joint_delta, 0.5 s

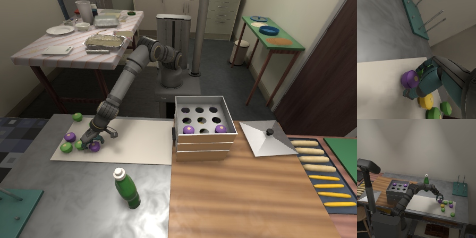R joints 23 50 -5 72 -40 37 59, 547 -326 921, -15 -9 -99, 50 -87 0, 38, tips 13 5 104, 12 73 105, 5 37 62. Torso joints 581. Base. Camera 959 38 1554, -69 2 -73, -2 100 4

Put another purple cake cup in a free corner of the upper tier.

R498506497500498495506500i500500500m500500500 B500500500
